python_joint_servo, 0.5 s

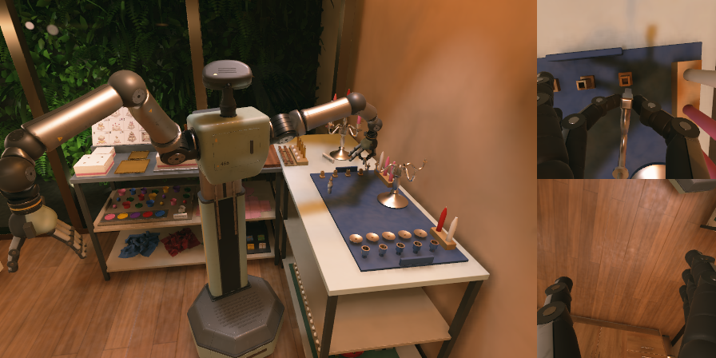R joints 148 17 122 83 40 61 68, 439 -630 361, 0 0 -100, 0 100 0, 126, tips 0 -75 145, 23 74 147, 0 74 147, -23 74 147. L joints 139 65 85 68 40 35 -2, -29 859 134, -24 9 -97, 48 87 -4, 8, tips 0 14 144, 23 -86 142, 0 -12 146, -23 -86 142. Torso joints 778. Base. Camera 1221 -414 914, -78 40 -48, 45 89 1
right.servo_j([2.591, 0.297, 2.122, 1.442, 0.696, 1.057, 1.185])
right.gripper.move(0.126)
right.move_thumb(0.000, -0.075, 0.145)
right.move_index(0.023, 0.074, 0.147)
right.move_middle(0.000, 0.074, 0.147)
right.move_ring(-0.023, 0.074, 0.147)
left.servo_j([2.429, 1.135, 1.480, 1.181, 0.698, 0.609, -0.040])
left.gripper.move(0.008)
left.move_thumb(0.000, 0.014, 0.144)
left.move_index(0.023, -0.086, 0.142)
left.move_middle(0.000, -0.012, 0.146)
left.move_ring(-0.023, -0.086, 0.142)
torso.move(0.778)
base.move(0.000, 0.000, 0.000)

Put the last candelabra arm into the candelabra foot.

right.servo_j([2.591, 0.298, 2.122, 1.441, 0.696, 1.058, 1.185])
left.servo_j([2.353, 1.049, 1.439, 1.282, 0.845, 0.470, -0.347])
left.gripper.move(0.000)
left.move_thumb(0.000, -0.011, 0.130)
left.move_index(0.023, -0.079, 0.145)
left.move_middle(0.000, 0.027, 0.120)
left.move_ring(-0.023, -0.085, 0.142)
